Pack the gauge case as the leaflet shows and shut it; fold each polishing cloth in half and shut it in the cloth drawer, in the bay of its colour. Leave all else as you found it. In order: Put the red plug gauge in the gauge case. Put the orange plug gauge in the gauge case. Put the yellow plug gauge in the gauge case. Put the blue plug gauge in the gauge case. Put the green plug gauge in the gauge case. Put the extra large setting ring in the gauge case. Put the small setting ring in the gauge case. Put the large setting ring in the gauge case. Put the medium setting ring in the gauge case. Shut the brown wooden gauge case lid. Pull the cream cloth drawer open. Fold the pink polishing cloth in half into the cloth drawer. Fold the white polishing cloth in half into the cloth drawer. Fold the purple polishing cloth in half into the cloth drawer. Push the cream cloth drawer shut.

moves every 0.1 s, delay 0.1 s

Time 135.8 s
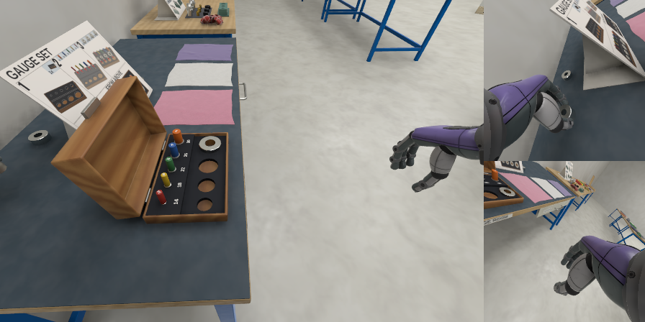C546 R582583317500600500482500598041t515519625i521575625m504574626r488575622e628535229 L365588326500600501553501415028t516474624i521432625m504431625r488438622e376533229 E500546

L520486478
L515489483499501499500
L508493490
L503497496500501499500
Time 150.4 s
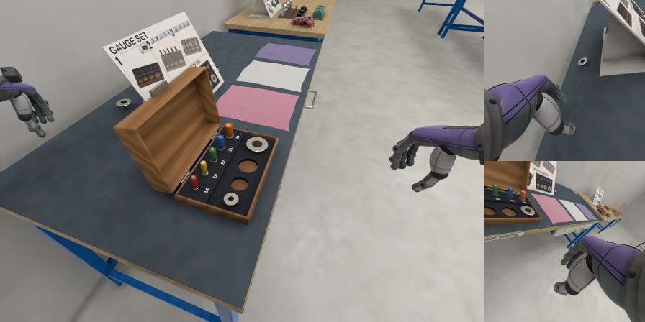C546 R582583317500600500482500598041t515519625i521575625m504574626r488575622e628535229 L375585357500600500534500406047t515484624i521422625m504422625r488422622e386530259 E500546

L475530506
L488531504500500500500
L496526502
L500517500
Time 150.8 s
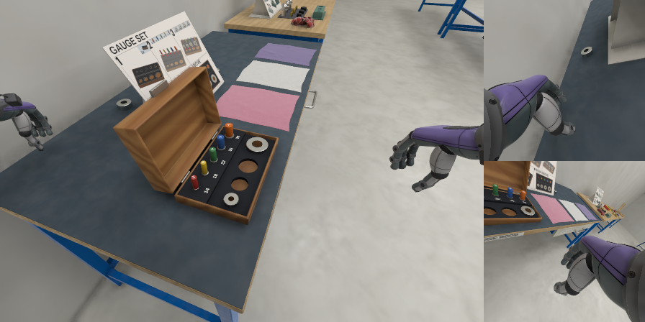C546 R582583317500600500482500598041t515519625i521575625m504574626r488575622e628535229 L366598359500600499532499405047t515484624i521422625m504422625r488422622e390537264 E500546

L501509500
hold
hold
hold
hold
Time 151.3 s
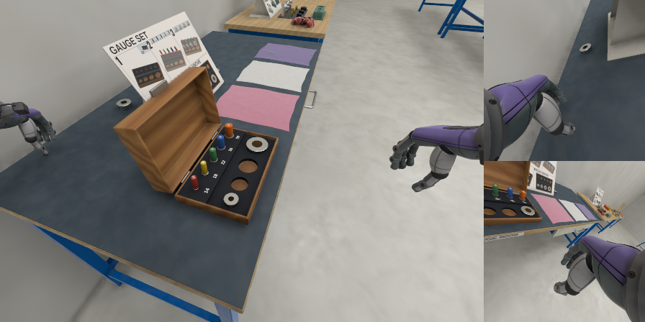C546 R582583317500600500482500598041t515519625i521575625m504574626r488575622e628535229 L367601359500600500532500405047t515484624i521422625m504422625r488422622e390539265 E500546

B500502498
B500506495
B500509492
B500512489
B499516487
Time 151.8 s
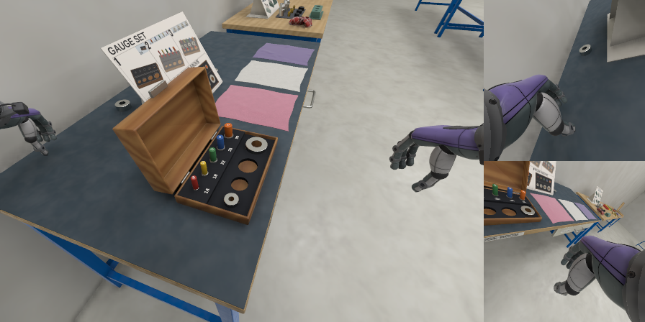C546 R582583317500600500482500598041t515519625i521575625m504574626r488575622e627535230 L366601359500600500532500405047t515484624i521422625m504422625r488422622e390539265 E500546

B499519484
B500522481
B500524478
B500527477
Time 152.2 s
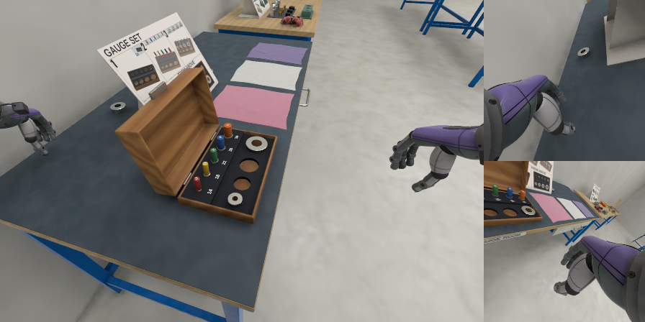C546 R582583317500600500482500598041t515519625i521575625m504574626r488575622e628535230 L367601359500600500532500405047t515484624i521422625m504422625r488422622e390539265 E500546

B500529475
B500532472
B500534470
B500535469
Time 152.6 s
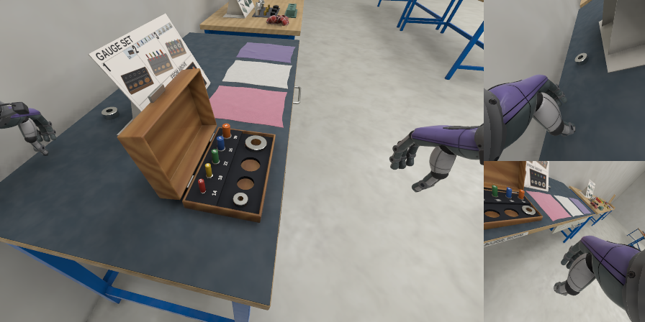C546 R582583317500600500482500598041t515519625i521575625m504574626r488575622e628535230 L367601359500600500532500405047t515484624i521422625m504422625r488422622e390539265 E500546

B500537468
B500538467
B500538466
B500539466
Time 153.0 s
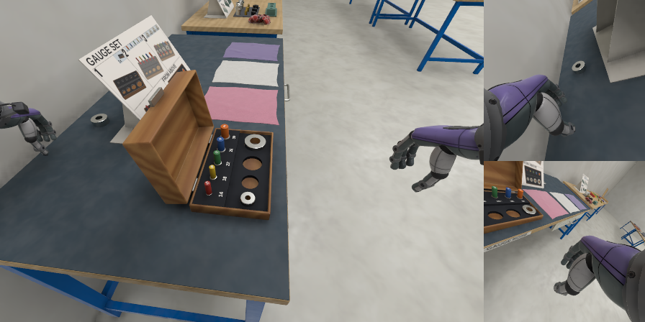C546 R582583317500600500482500598041t515519625i521575625m504574626r488575622e628535230 L367601359500600500532500405047t515484624i521422625m504422625r488422622e390539265 E500546

B500539466
B500539466
B500539465
B500537467
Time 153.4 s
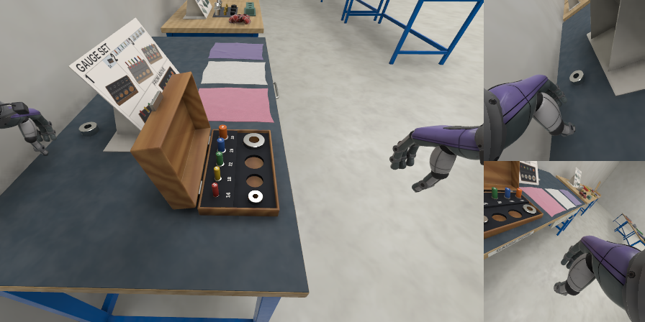C546 R582583317500600500482500598041t515519625i521575625m504574626r488575622e627535229 L367601359500600500532500405047t515484624i521422625m504422625r488422622e390539265 E500546

B500537468
B500536469
B499534470
B499532472
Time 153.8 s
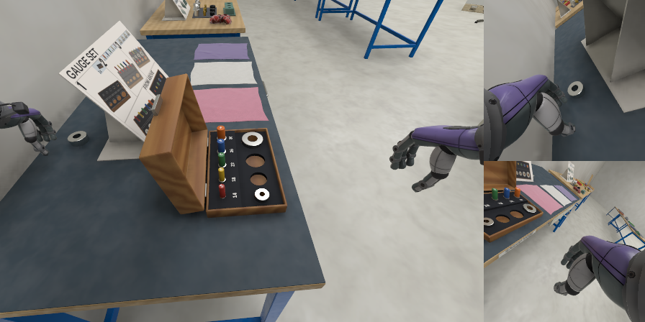C546 R582583317500600500482500598041t515519625i521575625m504574626r488575622e628535229 L367601359500600500532500405047t515484624i521422625m504422625r488422622e390539265 E500546

B500530474
B500528476
B500525478
B500522480
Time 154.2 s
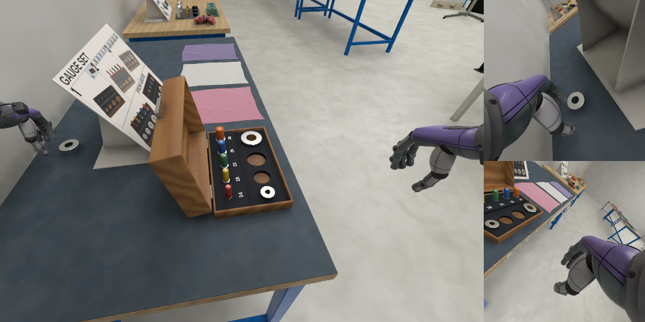C546 R582583317500600500482500598041t515519625i521575625m504574626r488575622e628535229 L367601359500600500532500405047t515484624i521422625m504422625r488422622e390539265 E500546

B500519483
B499516486
B499513489
B500510492
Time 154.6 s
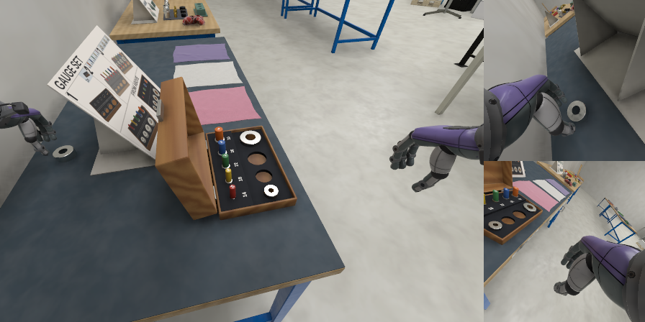C546 R582583317500600500482500598041t515519625i521575625m504574626r488575622e628535229 L367601359500600499532500405047t515484624i521422625m504422625r488422622e390539265 E500546

B500506495
hold
hold
hold
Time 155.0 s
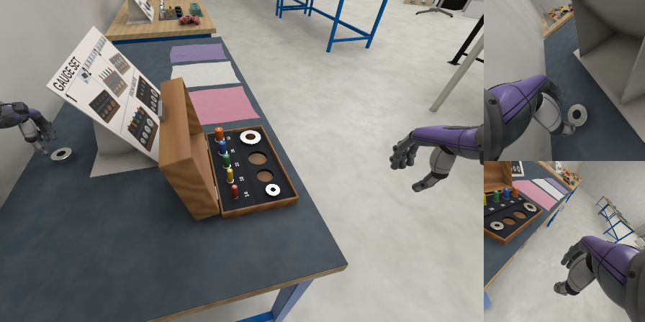C546 R582583317500600500482500598041t515519625i521575625m504574626r488575622e628535229 L367602359500600500532500405047t515484624i521422625m504422625r488422622e390539265 E500546

hold
hold
L500501500t500502500i500498500m500498500r500497500
L502502501t500508500i500492500m500492500r500492500
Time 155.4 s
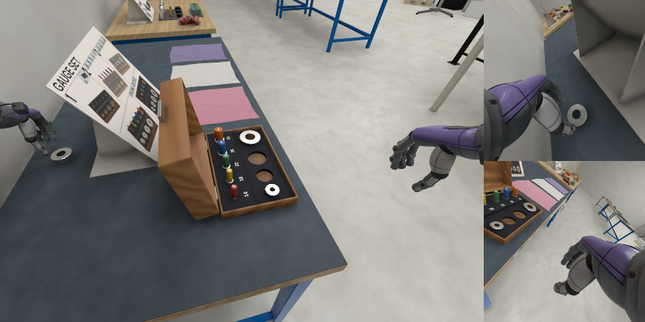C546 R582583317500600500482500598041t515519625i521575625m504574626r488575622e628535229 L367601359500600500532500405047t515484624i521422625m504422625r488422622e390539265 E500546

L503505502t500512500i500488500m500488500r500488500
L503507502500501500500
L503509503
L503510504
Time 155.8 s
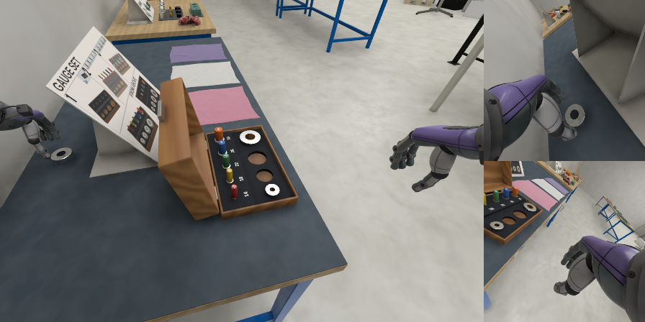C546 R582583317500600500482500598041t515519625i521575625m504574626r488575622e628535229 L368603360500600499532500405068t515495625i521411625m503412625r488411622e391540265 E500546

L502511503
L500510502
L500511501
L500512500
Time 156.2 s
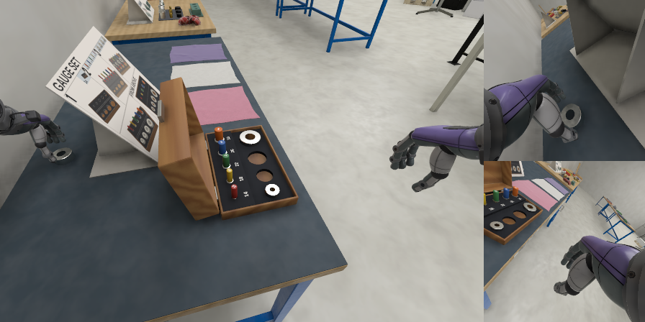C546 R582583317500600500482500598041t515519625i521575625m504574626r488575622e628535229 L368608361500600499532500405071t515497624i521410625m503410625r488410622e393542268 E500546

L500511500501501500500
L500509500
L500506500
L500503500
